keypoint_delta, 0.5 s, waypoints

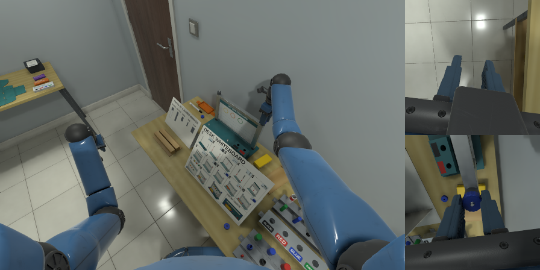R 318 644 605, -1 100 -1, 78 1 63, 26. L -489 678 448, -24 92 30, 88 7 47, 32. Base. Head 0 52. Camera 918, 0 78 62, 100 0 0

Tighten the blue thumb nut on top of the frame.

R500500501507500504493500495 L500500500 B500500500 E500500
